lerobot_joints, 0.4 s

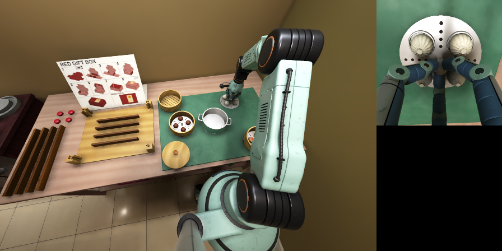R joints 18 49 82 2 45 16, 557 -178 47, 0 0 -100, 82 -57 0, 9, tips 0 -10 146, 11 7 147, -12 7 146. Torso joints 321. Base. Camera 33 199 704, 48 -8 -87, -16 -99 0
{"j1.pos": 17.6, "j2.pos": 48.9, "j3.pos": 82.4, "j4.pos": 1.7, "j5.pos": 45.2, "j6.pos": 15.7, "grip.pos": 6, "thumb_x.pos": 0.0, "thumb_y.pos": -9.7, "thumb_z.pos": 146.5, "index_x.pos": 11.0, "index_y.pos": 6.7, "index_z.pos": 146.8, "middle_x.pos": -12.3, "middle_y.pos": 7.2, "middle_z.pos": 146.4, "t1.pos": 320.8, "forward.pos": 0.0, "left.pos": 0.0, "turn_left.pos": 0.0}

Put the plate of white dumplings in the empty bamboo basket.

{"j1.pos": 16.3, "j2.pos": 45.3, "j3.pos": 83.4, "j4.pos": 1.6, "j5.pos": 47.4, "j6.pos": 18.9, "grip.pos": 0, "thumb_x.pos": 0.0, "thumb_y.pos": -2.3, "thumb_z.pos": 142.8, "index_x.pos": 1.6, "index_y.pos": 1.1, "index_z.pos": 141.5, "middle_x.pos": -3.8, "middle_y.pos": 2.0, "middle_z.pos": 141.5, "t1.pos": 320.9, "forward.pos": -0.1, "left.pos": 0.0, "turn_left.pos": 0.0}
